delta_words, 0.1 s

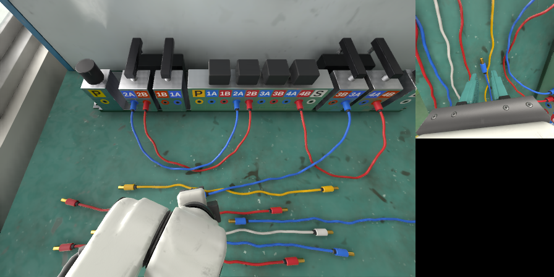R -25 451 21, -2 96 29, -18 -28 94, 30. Base. Head 0 67. Camera 544, 0 92 39, 100 0 0

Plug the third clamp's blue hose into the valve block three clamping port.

R right 9 down 6 away 3 tipaway 3 B500500500
